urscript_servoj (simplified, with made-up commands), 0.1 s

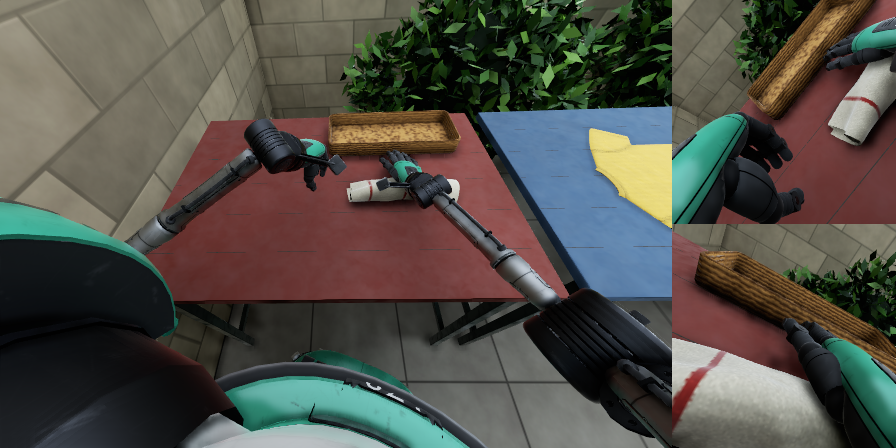R joints 53 5 -60 53 19 -26 41, 653 81 -16, 24 30 -92, 90 29 33, 30, tips 55 103 76, 27 143 97, 4 154 102, -18 145 97, -40 122 86. L joints 17 47 -19 126 22 -79 39, 489 241 109, 12 6 -99, -99 -3 -12, 31, tips 15 -24 124, 21 -70 125, 4 -69 125, -12 -70 121, -27 -71 109. Torso joints 268. Base. Camera 115 29 512, 53 24 -81, 36 -93 -4
right: servoj([0.9179, 0.0789, -1.0542, 0.9337, 0.3330, -0.4523, 0.7124])
right: rq_move(175)
right: set_thumb([0.055, 0.103, 0.076])
right: set_index([0.027, 0.143, 0.097])
right: set_middle([0.004, 0.154, 0.102])
right: set_ring([-0.018, 0.145, 0.097])
right: set_little([-0.040, 0.122, 0.086])
left: servoj([0.3004, 0.8141, -0.3339, 2.1957, 0.3756, -1.3713, 0.6746])
left: rq_move(174)
left: set_thumb([0.015, -0.024, 0.124])
left: set_index([0.021, -0.070, 0.125])
left: set_middle([0.004, -0.069, 0.125])
left: set_ring([-0.012, -0.070, 0.121])
left: set_little([-0.027, -0.071, 0.109])
set_torso([0.268])
set_base([0.000, 0.000, 0.0000])

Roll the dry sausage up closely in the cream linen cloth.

right: servoj([0.9151, 0.0657, -1.0442, 0.9122, 0.3084, -0.4320, 0.7219])
right: set_thumb([0.056, 0.104, 0.074])
right: set_ring([-0.018, 0.145, 0.098])
right: set_little([-0.039, 0.122, 0.086])
left: servoj([0.3013, 0.8138, -0.3343, 2.1950, 0.3761, -1.3713, 0.6743])
left: set_thumb([0.015, -0.023, 0.125])
left: set_index([0.021, -0.070, 0.126])
set_base([0.000, 0.000, -0.0003])
